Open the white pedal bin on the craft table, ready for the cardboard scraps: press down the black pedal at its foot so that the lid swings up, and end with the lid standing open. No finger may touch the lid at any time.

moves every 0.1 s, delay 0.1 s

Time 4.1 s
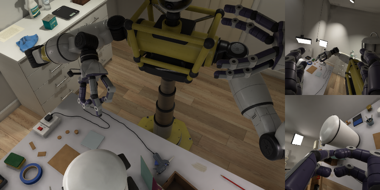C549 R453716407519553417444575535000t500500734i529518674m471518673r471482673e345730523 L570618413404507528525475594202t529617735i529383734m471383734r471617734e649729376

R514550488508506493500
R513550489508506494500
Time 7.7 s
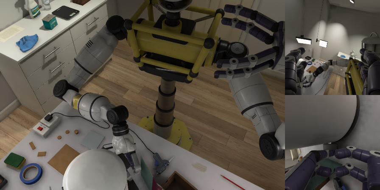C549 R483801370517572433469569566000t500497735i529518674m471518673r471482673e380774497 L570618414404507528525476594202t529617735i529383734m471383734r471617734e648730376

R500557499503500501500
R500530498t501507499
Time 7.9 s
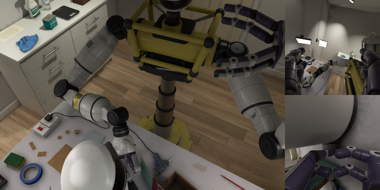C549 R483808370516572432469569566000t499493737i529518674m471518673r471482673e380776499 L570618414404507528525476594202t529617735i529383734m471383734r471617734e649730376

R501492497503500500500
R501466496
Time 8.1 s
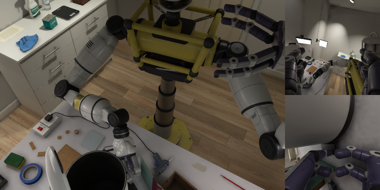C549 R483807370516572433469568566000t500496737i529518674m471518673r471482673e381776498 L570619413404507527525475594202t529617735i529383734m471383734r471617734e649730376

R500450501501500500500t501510496
R495453510500500499500t500504498
